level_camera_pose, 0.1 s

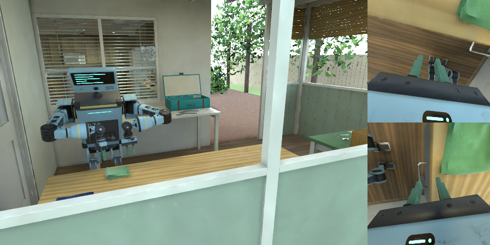R -576 684 1582, 11 98 -19, 53 -22 -82, 36. L -407 693 1687, 9 99 -6, -95 7 -32, 30. Base. Camera 1547, 0 26 96, 100 2 0
R356671645511598481553478418036 L398673672509599494405507468030 B500500500

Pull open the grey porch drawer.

R352673647511596476542474413036
